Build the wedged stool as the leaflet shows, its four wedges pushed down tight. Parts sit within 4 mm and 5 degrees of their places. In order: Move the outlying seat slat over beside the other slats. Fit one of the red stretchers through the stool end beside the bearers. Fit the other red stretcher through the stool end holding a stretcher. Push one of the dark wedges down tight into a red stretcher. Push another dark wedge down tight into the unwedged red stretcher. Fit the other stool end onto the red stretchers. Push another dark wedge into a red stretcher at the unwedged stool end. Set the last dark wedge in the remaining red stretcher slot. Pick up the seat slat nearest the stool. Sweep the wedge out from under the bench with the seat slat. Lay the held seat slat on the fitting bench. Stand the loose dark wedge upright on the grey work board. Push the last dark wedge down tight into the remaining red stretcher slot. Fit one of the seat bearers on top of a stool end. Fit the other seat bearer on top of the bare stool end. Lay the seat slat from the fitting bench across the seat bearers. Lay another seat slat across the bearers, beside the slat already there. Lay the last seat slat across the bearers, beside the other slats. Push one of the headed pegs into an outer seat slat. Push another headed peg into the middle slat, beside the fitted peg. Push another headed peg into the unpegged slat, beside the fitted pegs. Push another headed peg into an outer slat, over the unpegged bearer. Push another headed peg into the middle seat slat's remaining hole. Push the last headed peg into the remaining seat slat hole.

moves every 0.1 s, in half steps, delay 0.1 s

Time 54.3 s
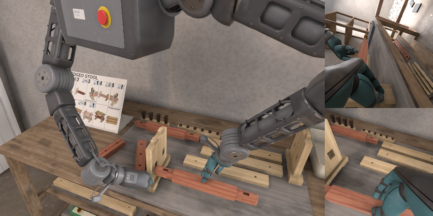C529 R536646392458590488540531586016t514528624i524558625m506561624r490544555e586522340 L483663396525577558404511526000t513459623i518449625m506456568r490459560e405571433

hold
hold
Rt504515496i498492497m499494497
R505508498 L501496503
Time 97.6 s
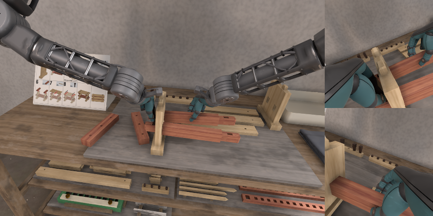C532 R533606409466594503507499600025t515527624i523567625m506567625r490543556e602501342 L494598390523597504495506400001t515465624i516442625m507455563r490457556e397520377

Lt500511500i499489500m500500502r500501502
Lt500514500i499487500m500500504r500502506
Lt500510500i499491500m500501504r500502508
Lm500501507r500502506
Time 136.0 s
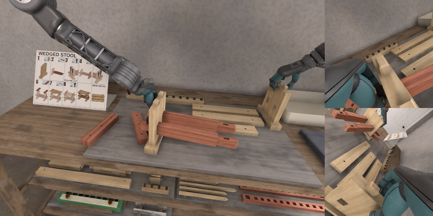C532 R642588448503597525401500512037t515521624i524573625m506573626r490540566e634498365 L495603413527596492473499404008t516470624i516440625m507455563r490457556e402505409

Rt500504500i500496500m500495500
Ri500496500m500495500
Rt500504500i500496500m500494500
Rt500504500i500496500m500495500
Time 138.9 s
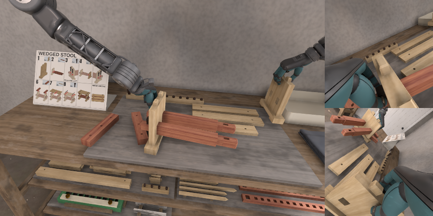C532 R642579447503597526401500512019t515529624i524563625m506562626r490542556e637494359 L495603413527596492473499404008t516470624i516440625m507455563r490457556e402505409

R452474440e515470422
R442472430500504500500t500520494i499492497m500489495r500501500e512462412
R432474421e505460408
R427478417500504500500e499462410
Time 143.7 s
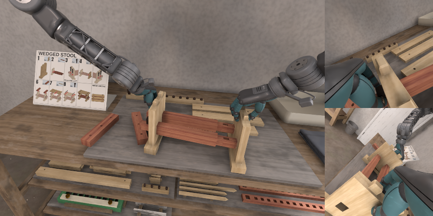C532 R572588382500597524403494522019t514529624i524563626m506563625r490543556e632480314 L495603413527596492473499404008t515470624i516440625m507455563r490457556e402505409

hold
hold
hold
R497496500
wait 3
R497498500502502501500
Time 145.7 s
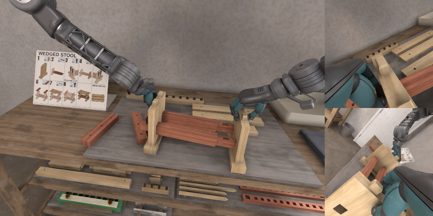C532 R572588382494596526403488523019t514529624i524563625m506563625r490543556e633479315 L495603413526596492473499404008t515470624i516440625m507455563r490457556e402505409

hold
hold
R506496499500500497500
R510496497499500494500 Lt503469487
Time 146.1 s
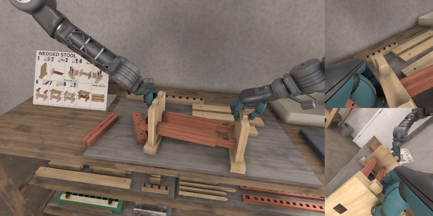C532 R572587382496597526403490523019t515528624i524563625m506563625r490543556e633479314 L494603413526596492473499404008t515470624i516440625m507455563r490457556e402505409

R511496498497500493500
R511496498497500493500
R512496497497500493500
R512496494499500492500
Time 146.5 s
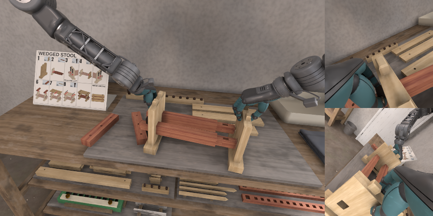C532 R575587381500597524403494523019t516528625i524563625m506562624r490543556e633477314 L494603413526596492473499404007t515470624i516440625m507455563r490457556e402505409

R512496497499500492500
R512496497497500493500
hold
R503498500500500497500
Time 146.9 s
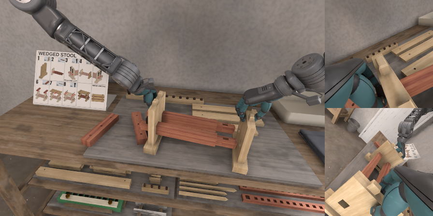C532 R577587381504597523403499523019t516528625i524563625m506562624r490543556e633476313 L495603413526596492473499404007t515470624i516440625m507455563r490457556e402505409

hold
hold
R500498500499498502500
R497498500499498504500
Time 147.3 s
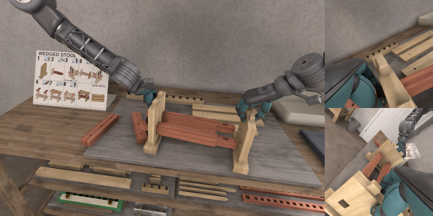C532 R577587381504597522403499522019t516528625i524563625m506562624r490543556e633476314 L494603413526596492473499404007t515470624i516440625m507455563r490457556e402505409

R496500502499498504500
R494500501499496504500
R496500502t499521493m499489495
R497500500500496503500
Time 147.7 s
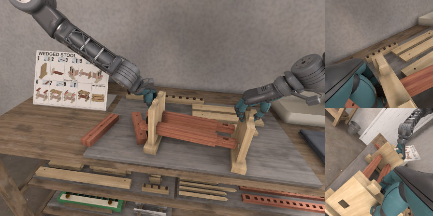C532 R576588381501598522402496520019t516528625i524563625m506562624r490543556e633478314 L494603413526596492473499404007t515470624i516440625m507455563r490457556e402505409

R496500502499496504500
R496500502
hold
hold
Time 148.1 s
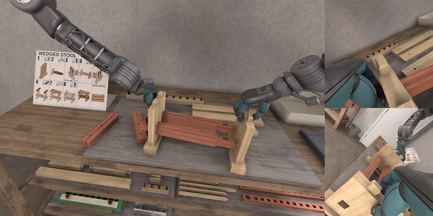C532 R575588381498598522402494519019t515529624i524563625m505562624r490543556e633479315 L494603413526596492473499404007t515470624i516440625m507455563r490457556e402505409

R498500499
R494500501
R492500501
R493502500499500502500
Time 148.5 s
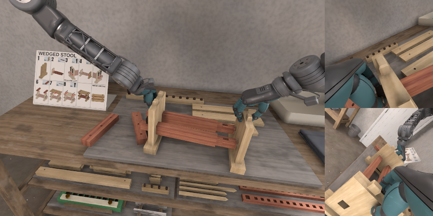C532 R574588382498598522402494519019t515529624i524563625m505562624r490543556e633479315 L495603413526596492473499404007t515470624i516440625m507455563r490457556e402505409

R494502501
R494502501500500503500
R493502500
R494500501500500503500
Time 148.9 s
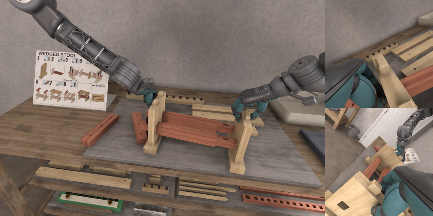C532 R573588382497598522402493519019t514529624i524563625m505562624r490543556e633480316 L495603413526596492473499404007t515470624i516440625m507455563r490457556e402505409

R494500501500500503500
R494500501501500506500
R493500503
R493500503502498504500
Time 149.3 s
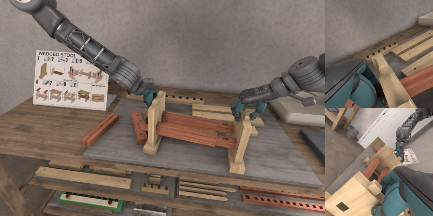C532 R572588382495597522402491519019t514529624i524563625m505562624r490543556e633480316 L494603413526596492473499404007t515470624i515440625m507455563r490457556e402505409

R493498503
R494498501500500503500
R496496502
R496496502502500504500
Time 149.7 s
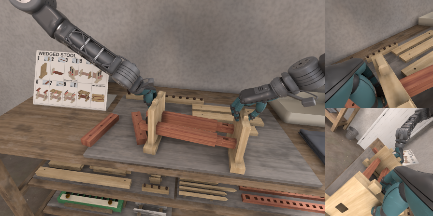C532 R572588382494597522402490518019t514529624i524563625m505563625r490543556e633480316 L494603413526596492473499404007t515470624i516440625m507455563r490457556e402505409

R496496502
R497496500500500503500
hold
R499498502
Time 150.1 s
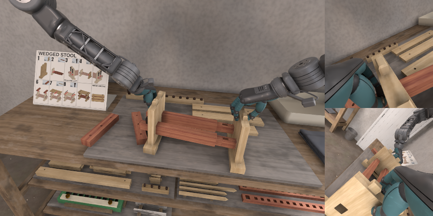C532 R571587382493597522402488518019t514529624i524563625m505563625r490543556e633480315 L494603413526596492473499404007t515470624i515440625m507455563r490457556e402505409

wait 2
R499498502500500503500
R496498502502500504500
R496500502502500504500
R496500502502500504500
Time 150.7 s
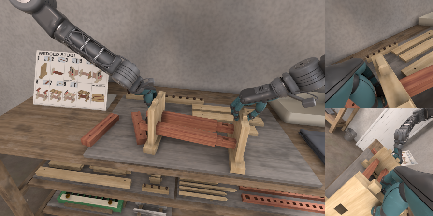C532 R571587382491597523403487518019t514529624i524563625m505563625r490543556e633480315 L494603413526596492473499404007t515470624i515440625m507455563r490457556e402505409

R496500502499500504500
R496500502499500504500
hold
R499500502502500504500t502520494i499492498m500487494
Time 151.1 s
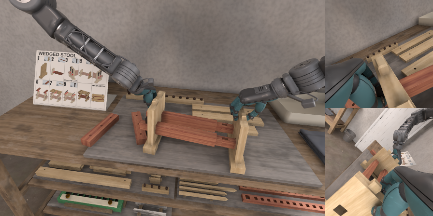C532 R571587382490597523403485519019t514529624i524563626m506563625r490543556e633480316 L494603414526596492473499404007t515470624i515440625m507455563r490457556e402505409

R502498501502500504500
R504496501501500506500
R503494500
hold
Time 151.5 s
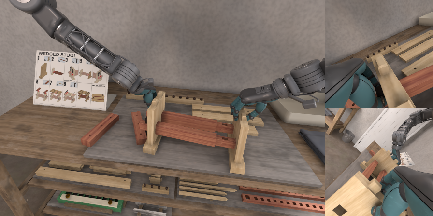C532 R571587382487596523403483519019t514529624i524563626m506563625r490543556e633480315 L494603414526596492473499404007t515470624i515440625m507455563r490457556e402505409

R500496500
hold
hold
R503496500501500498500
R508496499501500496500
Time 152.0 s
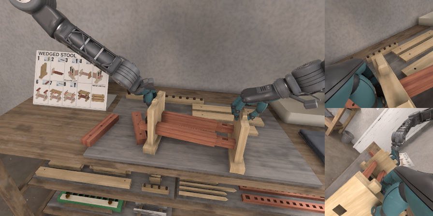C532 R571587382487596523403483519019t514529624i524563626m506563625r490543556e633480315 L494603414526596492473499404007t515470624i515440625m507455563r490457556e402505409

R512496497497500493500
R514496495497500493500
R512496494499500492500 Lt504469487
R512496494499500492500
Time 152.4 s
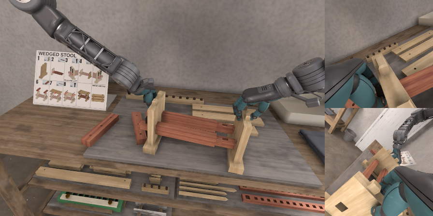C532 R574587381492597522403487519019t515529624i524563626m506562625r490543556e633478314 L494603414526596492473499404007t515470624i515440625m507455563r490457556e402505409

R511496495497502493500
R512496497499502494500
R510498497501500496500
R504498498
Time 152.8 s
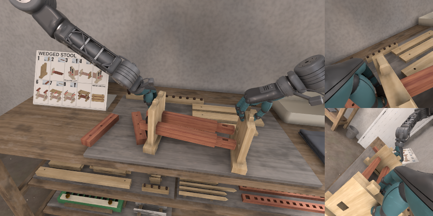C532 R576586380497598522402492520019t515529624i524563626m506562625r490543556e633476314 L494603414526596492473499404007t515470624i515440625m507455563r490457556e402505409

hold
hold
hold
hold
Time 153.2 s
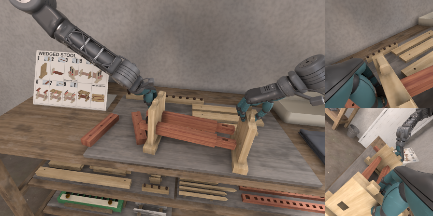C532 R576587380497598522402493519019t515529624i524563626m506562625r490543556e633476314 L494603414526596492473499404007t515470624i515440625m507455563r490457556e402505409

R503498500
hold
R501498498498500499500
hold
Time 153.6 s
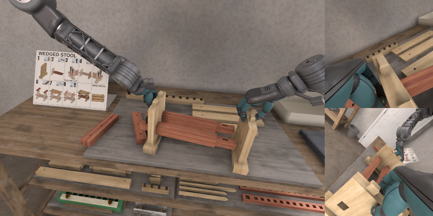C532 R577587380497598522402493519019t515529624i524563626m506562625r490543556e633476314 L494603414526596492473499404007t515470624i515440625m507455563r490457556e402505409

hold
R497498500500500503500
R492502501499502504500
R490504500498502506500
